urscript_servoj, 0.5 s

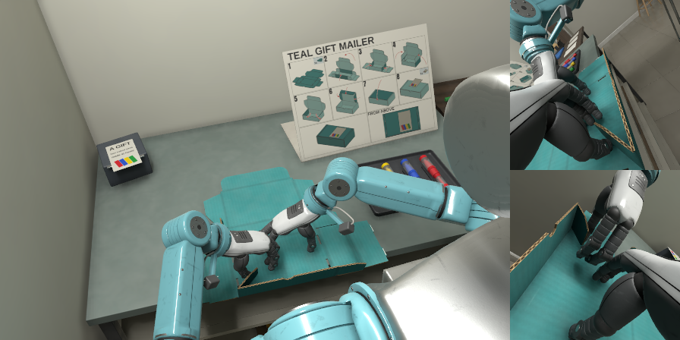R joints 54 -5 -61 66 51 -61 -21, 469 137 867, 1 0 -100, 26 96 0, 80, tips 15 2 125, 21 93 126, 4 101 125. L joints 22 35 -14 99 77 -83 -59, 428 220 880, 2 -12 -99, -19 97 -12, 33, tips 14 -23 124, 21 -71 126, 4 -71 125. Torso joints 343. Base. Camera -122 323 1666, 73 -15 -67, -27 -96 -7
servoj([0.9417, -0.0836, -1.0671, 1.1527, 0.8916, -1.0609, -0.3607]) # right
rq_move(43) # right
set_thumb([0.015, 0.002, 0.125]) # right
set_index([0.021, 0.093, 0.126]) # right
set_middle([0.004, 0.101, 0.125]) # right
servoj([0.3822, 0.6190, -0.2391, 1.7228, 1.3458, -1.4442, -1.0358]) # left
rq_move(166) # left
set_thumb([0.014, -0.023, 0.124]) # left
set_index([0.021, -0.071, 0.126]) # left
set_middle([0.004, -0.071, 0.125]) # left
set_torso([0.343])
set_base([0.000, 0.000, 0.0000])

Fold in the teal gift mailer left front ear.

servoj([0.9281, -0.0889, -1.0798, 1.1044, 0.8890, -1.0493, -0.3824]) # right
rq_move(33) # right
set_thumb([0.015, 0.000, 0.124]) # right
set_index([0.021, 0.095, 0.126]) # right
set_middle([0.004, 0.100, 0.126]) # right
servoj([0.3708, 0.6215, -0.2374, 1.7435, 1.3433, -1.4382, -1.0156]) # left
rq_move(169) # left
set_thumb([0.015, -0.024, 0.125]) # left
set_torso([0.342])
set_base([0.000, 0.000, -0.0002])
